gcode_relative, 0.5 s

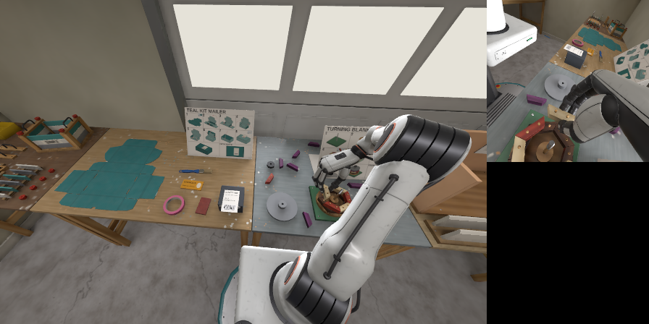R 468 -190 131, -27 0 -96, 0 100 0, 17, tips 21 49 176, 34 87 178, 9 87 178, -14 61 79, -31 59 72. Base. Camera 20 162 799, 65 6 -76, 9 -100 0

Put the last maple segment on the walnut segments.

G91 G1 X0.0 Y-0.3 Z-7.6 A0.0 B0.0 C0.0 S1.9
